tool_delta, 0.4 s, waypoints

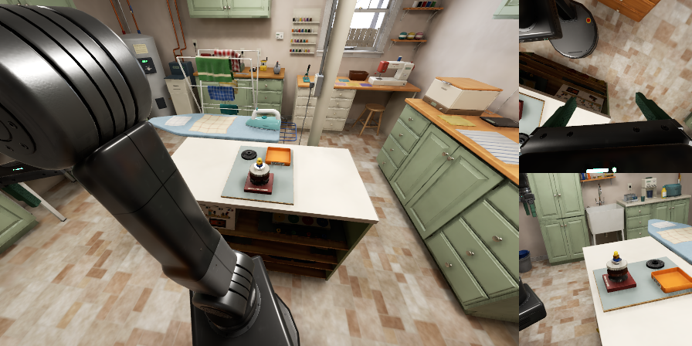R -498 336 290, 0 100 0, -94 0 -35, 110. Camera 669, 0 67 74, 100 0 0

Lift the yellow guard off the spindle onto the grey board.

R497491501500500503494
